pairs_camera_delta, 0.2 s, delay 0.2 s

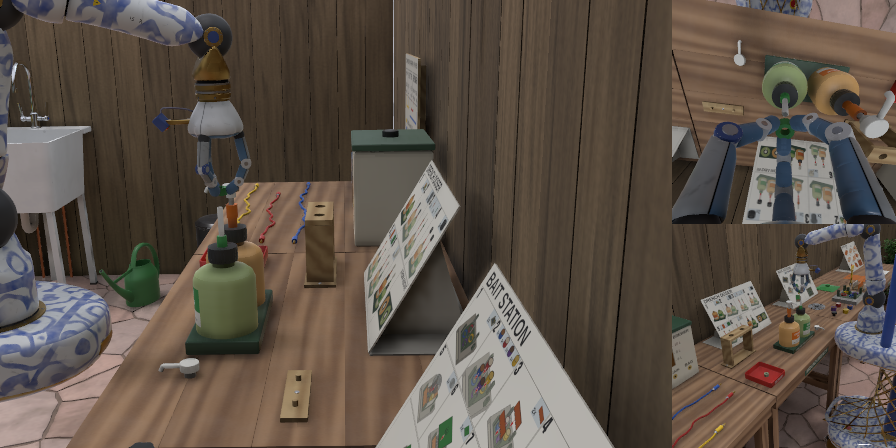R -201 -64 1243, 2 96 26, 39 -25 89, 15, tips 0 -14 146, 14 8 146, -15 8 146. Base. Camera 549, -2 -96 -26

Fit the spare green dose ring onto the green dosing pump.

position x=-1 y=+12 z=+5 rotation rx=+0.2 ry=-0.1 rz=+0.2 grip=-15 thumb thumb_x=+0 thumb_y=+9 thumb_z=-4 index index_x=-13 index_y=-7 index_z=-7 middle middle_x=+14 middle_y=-9 middle_z=-8 | base forward=+0 left=+0 turn_left=+0.0
